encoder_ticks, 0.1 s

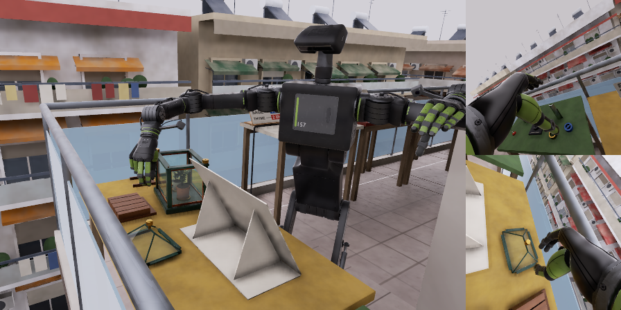R joints 78 67 -79 79 92 -53 -10, 561 -420 207, -2 0 -100, 94 33 -2, 36, tips 15 21 124, 24 72 125, 6 72 125, -10 40 66, -21 40 59. L joints 76 83 -57 110 83 -34 21, 535 331 442, 54 -31 -79, -78 16 -60, 96, tips 15 12 123, 21 -106 124, 4 -106 125, -13 -107 122, -28 -104 102. Torso joints 461. Base. Camera 1352 274 609, -86 -42 -29, -45 89 3
2931,2816,1151,2946,3091,1445,1932,36,15,21,124,24,72,125,6,72,125,-10,40,66,-21,40,59,2916,2995,1395,3304,2996,1657,2287,96,15,12,123,21,-106,124,4,-106,125,-13,-107,122,-28,-104,102,461,0,0,2048

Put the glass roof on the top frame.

2922,2710,1135,2808,3183,1458,1750,37,15,21,124,24,72,125,6,72,125,-10,41,65,-21,40,59,2920,2994,1397,3303,2999,1652,2285,96,15,12,123,21,-106,124,4,-106,125,-13,-107,122,-28,-104,102,458,0,0,2048
